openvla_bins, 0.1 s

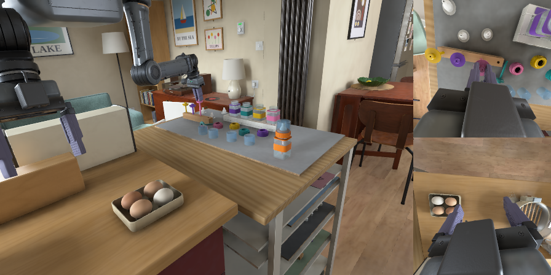R -262 34 391, 30 95 10, -55 26 -79, 94. L -42 -224 1350, 21 85 49, 70 22 -68, 15. Base. Camera 436, -7 -93 -37

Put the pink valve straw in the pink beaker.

128 128 128 128 128 128 255 139 119 119 128 128 128 31 128 128 128
